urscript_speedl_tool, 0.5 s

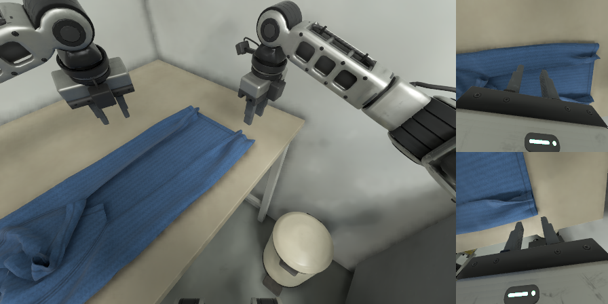R 67 314 410, -10 99 9, 66 0 75, 37. L -255 275 359, -17 95 26, 84 0 54, 34. Base. Head 0 48. Camera 859, 0 74 67, 100 0 0

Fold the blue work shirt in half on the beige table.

speedl(in_tool([0.068, -0.047, 0.009, 0.03, -0.01, -0.16]), a=5) # right
rq_move(169) # right
speedl(in_tool([0.001, -0.008, 0.000, 0.00, 0.00, -0.01]), a=5) # left
rq_move(176) # left
set_base([-0.004, 0.000, -0.139])
set_head([0.00, 0.00])
